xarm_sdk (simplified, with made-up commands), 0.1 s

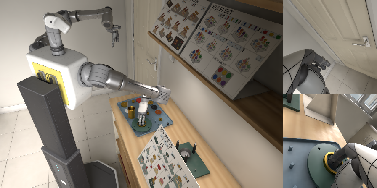R 422 -319 23, 0 0 -100, -98 -18 0, 75, tips 11 5 134, 26 96 136, 6 96 135, -11 44 71. L 661 82 488, 0 0 -100, -94 -35 0, 104, tips 9 10 133, 25 -112 135, 6 -113 135, -11 -113 131. Base. Camera -555 -843 1083, 70 39 -59, 49 -87 1
right.set_servo_cartesian([421.6, -319.3, 23.1, 179.8, -0.1, -79.8])
right.set_gripper_position(611)
right.move_thumb(11.2, 5.4, 134.1)
right.move_index(25.8, 96.3, 135.6)
right.move_middle(6.4, 96.0, 135.1)
right.move_ring(-10.6, 43.7, 71.4)
left.set_servo_cartesian([661.4, 82.2, 488.2, 179.9, 0.1, -69.8])
left.set_gripper_position(850)
left.move_thumb(8.8, 9.9, 133.1)
left.move_index(24.9, -112.5, 134.8)
left.move_middle(6.5, -112.6, 135.3)
left.move_ring(-11.4, -113.2, 131.3)
base.move(0.0, 0.0, 0.0)

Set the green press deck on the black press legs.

right.set_servo_cartesian([422.2, -319.1, 22.0, 179.9, -0.1, -79.7])
right.set_gripper_position(603)
right.move_thumb(11.3, 6.9, 134.1)
right.move_index(25.8, 94.9, 135.6)
right.move_middle(6.4, 94.6, 135.1)
right.move_ring(-10.6, 43.7, 71.5)
left.set_servo_cartesian([661.3, 82.3, 488.3, 179.9, 0.1, -69.8])
